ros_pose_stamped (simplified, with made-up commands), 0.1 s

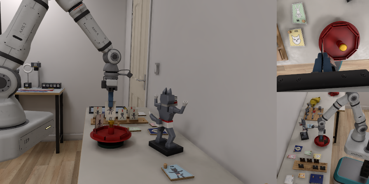R 424 213 166, 0 0 -100, 27 -96 0, 2. Camera 579 -691 351, -3 99 -13, 100 3 5
pose: {position: {x: 0.4244, y: 0.2127, z: 0.1661}, orientation: {x: -0.991, y: -0.135, z: 0.001, w: 0.001}}
gripper: {position: 0.0021}

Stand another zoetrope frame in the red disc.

pose: {position: {x: 0.4241, y: 0.2137, z: 0.1378}, orientation: {x: -0.991, y: -0.135, z: -0.001, w: 0.001}}
gripper: {position: 0.0001}
